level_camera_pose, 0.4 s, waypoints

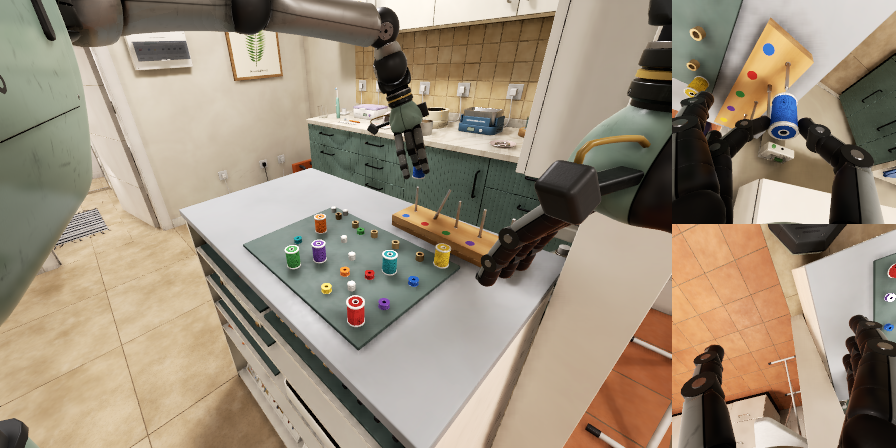R 183 177 161, 0 100 0, -44 0 90, 126, tips 0 -75 145, 23 74 147, 0 74 147, -23 74 147. L 198 246 746, 32 94 -14, 32 3 95, 27, tips 0 23 145, 23 -78 145, 0 -21 146, -23 -77 146. Base. Camera 422, -3 49 87, 100 5 0
R546544290500600500456500590126t500500500i500500500m500500500r500500500 L550562436532594486532503595027t500500500i500500500m500500500r500500500 B500500500

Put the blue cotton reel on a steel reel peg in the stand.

L550574436534593489532500595012t500492497i500499500m500512496
